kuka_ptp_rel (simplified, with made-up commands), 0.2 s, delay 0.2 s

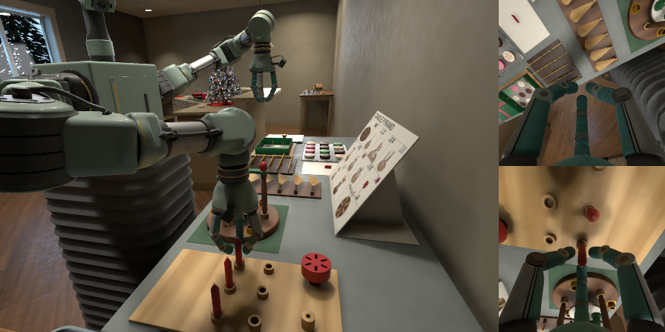R joints 86 46 -96 109 -126 99 53, 467 -225 67, 0 0 -100, -94 34 0, 25, tips 0 -20 147, 17 11 146, -18 10 147. L joints 126 55 -103 108 -108 124 -80, 423 296 322, 0 0 -100, -1 -100 0, 14, tips 0 15 147, 13 -8 147, -13 -8 147. Torso joints 385. Base. Camera 614 -660 401, -24 91 -33, 97 24 -4

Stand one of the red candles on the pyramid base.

R: GRIP(13.7)
R: SET_thumb({thumb_x 0.0, thumb_y 2.2, thumb_z 0.0})
R: SET_index({index_x -1.4, index_y -1.1, index_z 0.1})
R: SET_middle({middle_x 1.8, middle_y -1.2, middle_z 0.1})
